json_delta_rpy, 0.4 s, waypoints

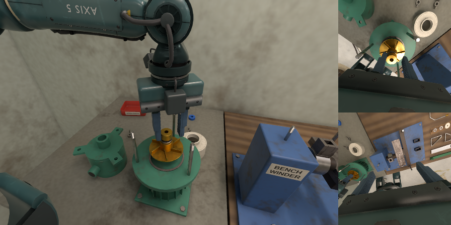R 422 -201 382, 0 0 -100, 0 -100 0, 110. L 337 118 202, 0 0 -100, 58 -81 0, 40. Base. Head 21 34. Camera 111 32 418, 77 30 -57, 36 -93 0

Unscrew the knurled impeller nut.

{"right": {"position": {"x": 0.3, "y": 0.1, "z": -0.2}}, "left": {"position": {"x": -0.9, "y": 0.3, "z": -0.1}, "rotation": {"roll": -0.5, "pitch": -0.1, "yaw": 0.1}, "grip": 0.33}, "base": {"forward": 0.3, "left": 0.1, "turn_left": 0.0}}
